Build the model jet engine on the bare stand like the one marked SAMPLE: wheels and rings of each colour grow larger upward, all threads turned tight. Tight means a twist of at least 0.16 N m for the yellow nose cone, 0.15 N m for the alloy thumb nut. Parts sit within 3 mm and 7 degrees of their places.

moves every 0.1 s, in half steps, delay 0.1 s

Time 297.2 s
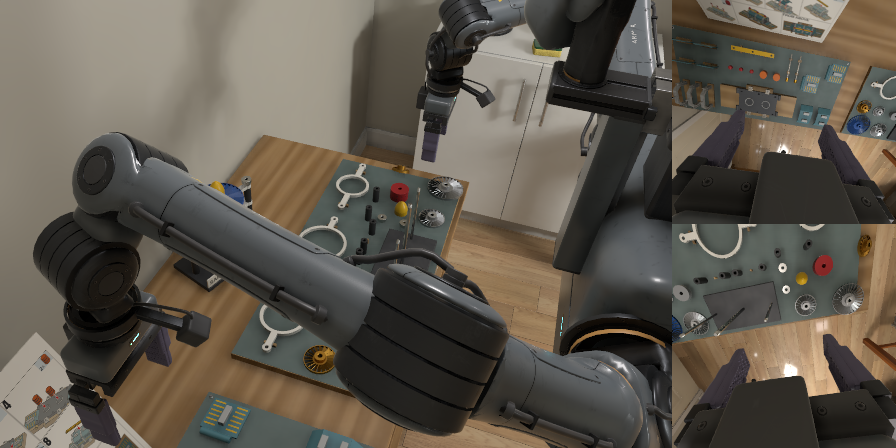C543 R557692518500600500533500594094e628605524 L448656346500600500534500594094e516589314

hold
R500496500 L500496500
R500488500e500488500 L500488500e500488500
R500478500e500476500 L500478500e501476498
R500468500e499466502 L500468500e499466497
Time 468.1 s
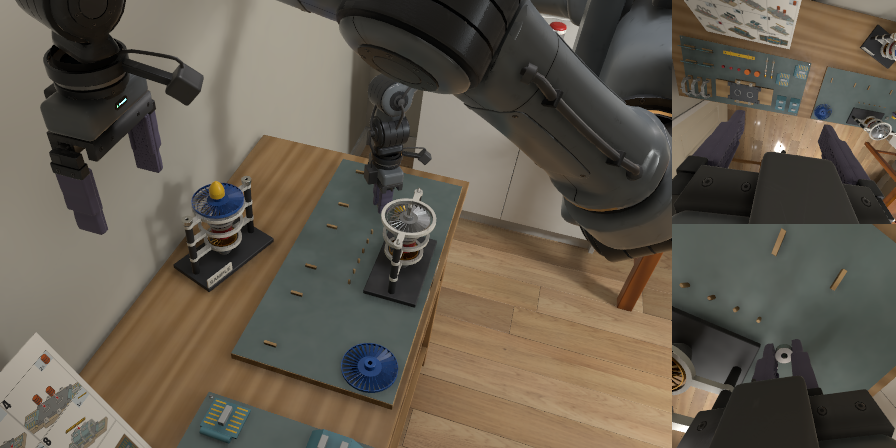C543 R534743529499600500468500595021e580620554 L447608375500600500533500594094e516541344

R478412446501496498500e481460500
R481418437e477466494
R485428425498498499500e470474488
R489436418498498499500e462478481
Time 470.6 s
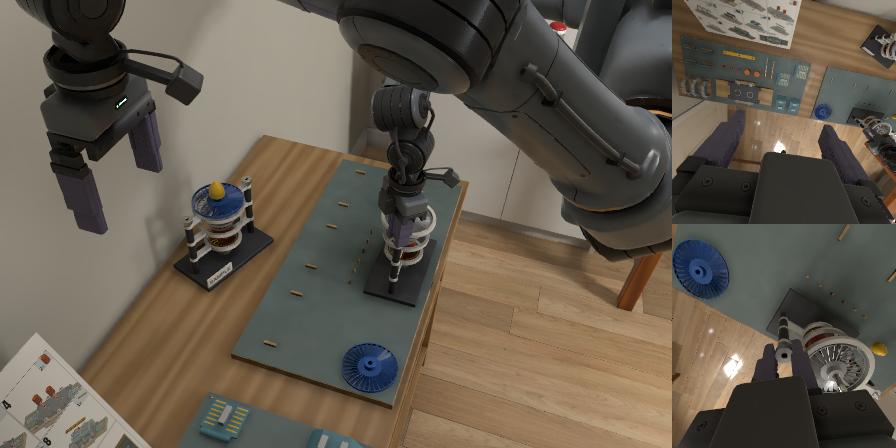C543 R537716471500600500462500592021e554616536 L447608375500600500533500594094e516541344

hold
R500500500500500500510
hold
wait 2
R500500500500476500500
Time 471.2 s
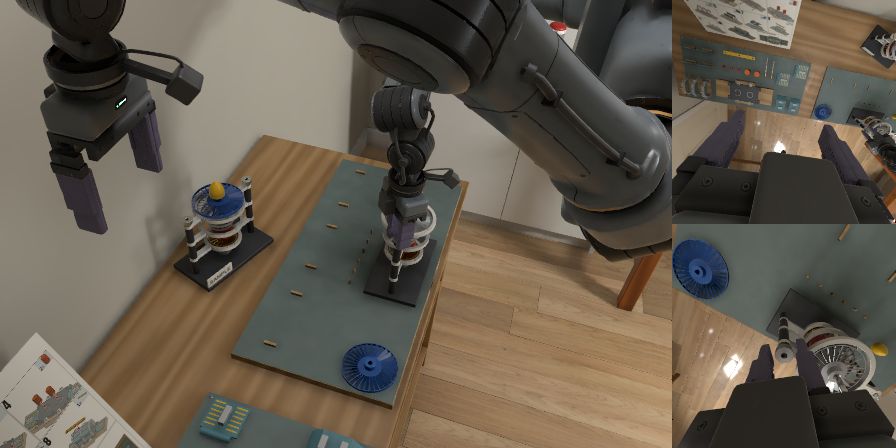C543 R537716471500600500462500592031e554616536 L447608375500600500533500594094e516541344

R500500500500430500500
R500498500500402500500e488478492
R500498500500394500500
R500500500500392500500e487476489
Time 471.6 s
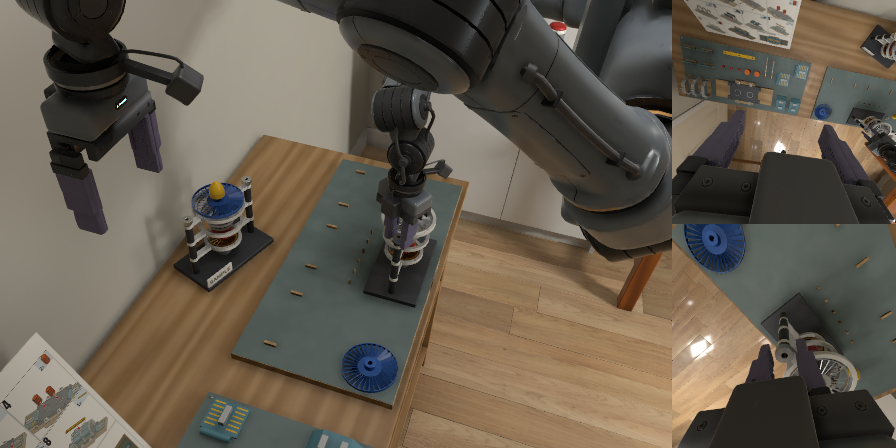C543 R537716471500600500425500566031e553614535 L447608375500600500533500594094e516541344

R500502500500394500500
R498500499500394500500
R500500500500392500500e487474489
R500498500499392502500
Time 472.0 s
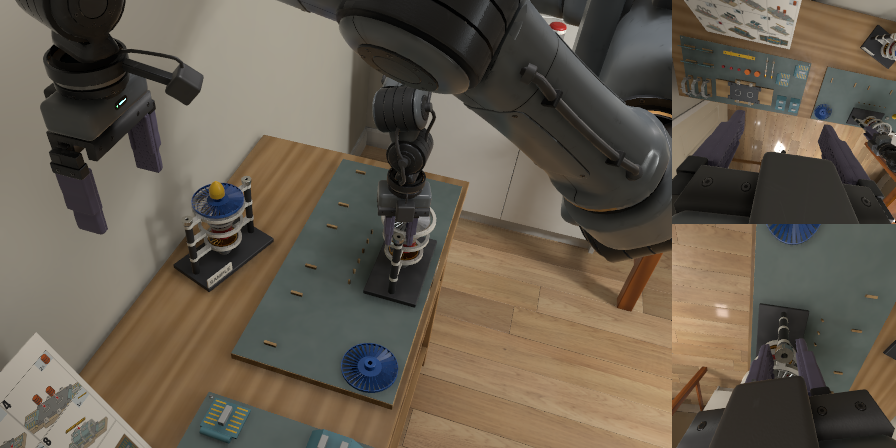C543 R537716471500600500401500490031e550609533 L447608375500600500533500594094e516541344

R500498500499394502500
R502500501500394500500e487474483
R500500500500392500500
R500500500500392500500e495492490
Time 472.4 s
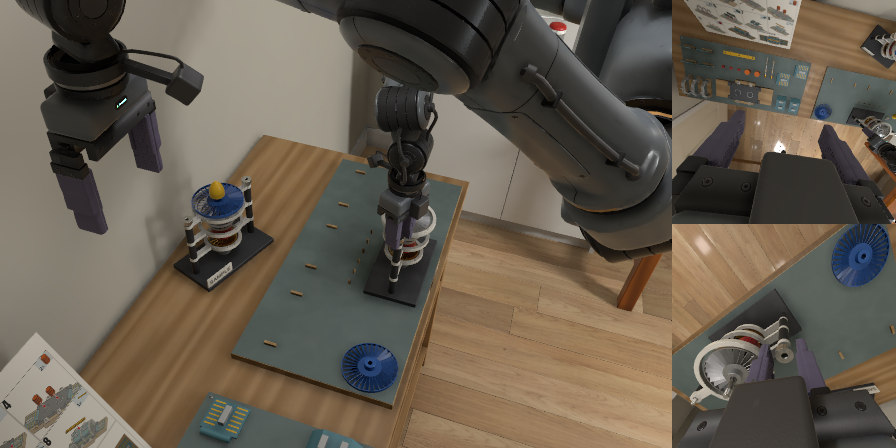C543 R537716471500600500441500420031e548603531 L447608375500600500533500594094e516541345

R500500500500394500500
R498500499499394502500e499498496
R500500500500392500500e501504503
R502500501500392500500
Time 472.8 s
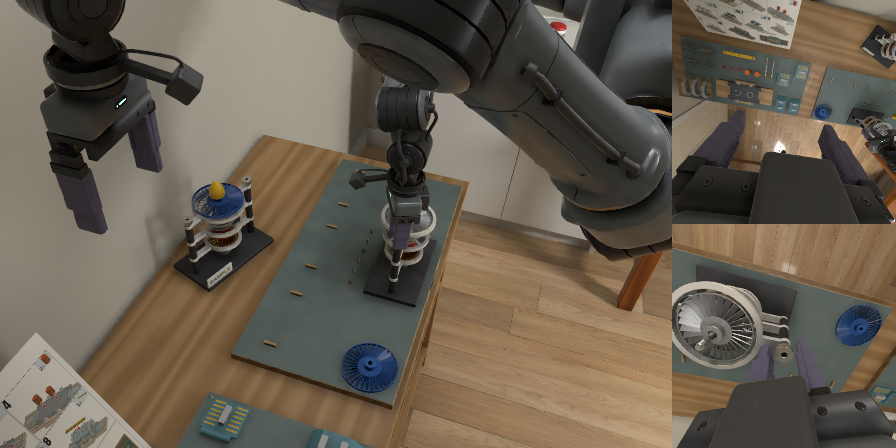C543 R537716471500600500519500402031e546601529 L447608375500600500533500594094e515541344

R498500499499394502500e501500503
R500500500500394500500
R502500501500394500500e502504501
R498500499500392500500e501504503
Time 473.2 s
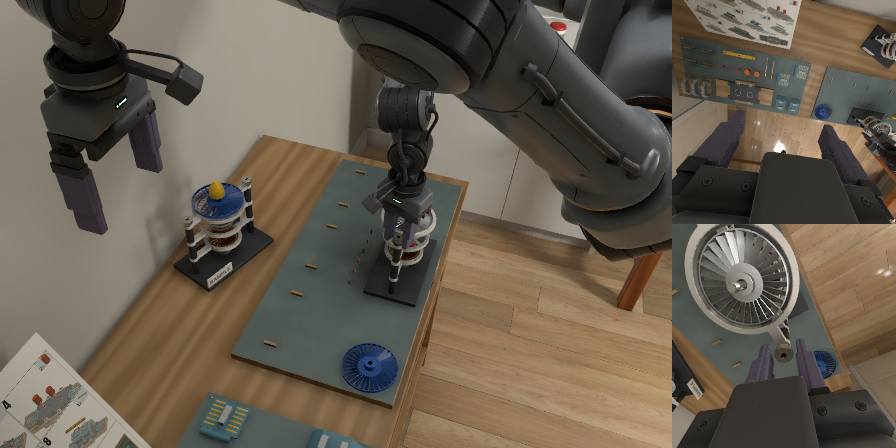C543 R537716471500600500580500439031e546600529 L447608375500600500533500594094e515541344

R502500501500392500500e500498500
R498498499499394502500e502500501
R499502502502394501500
R500500500500392500469
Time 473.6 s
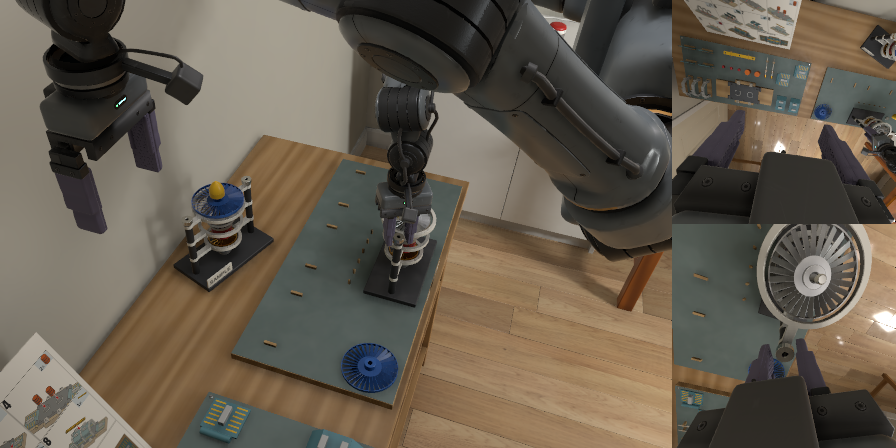C543 R537716471500600500598500518031e546601529 L447608375500600500533500594094e516541344

R498498499500392500500
R502500501500442500500
R501500498500530500500
R500500500500588500500
